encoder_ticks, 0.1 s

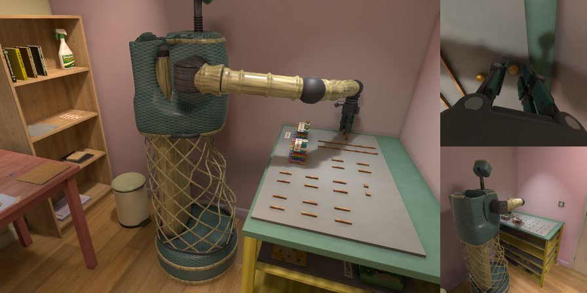R joints 86 -4 83 58 -90 -82 -86, 844 247 58, 0 0 -100, 53 85 0, 29. Torso joints 713. Base. Camera 470 -1342 632, -20 88 -43, 97 23 0
3022,2007,2993,2703,1021,1114,1067,29,713,0,0,2048

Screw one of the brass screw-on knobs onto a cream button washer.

3017,2007,2992,2704,1017,1116,1067,29,707,0,0,2048
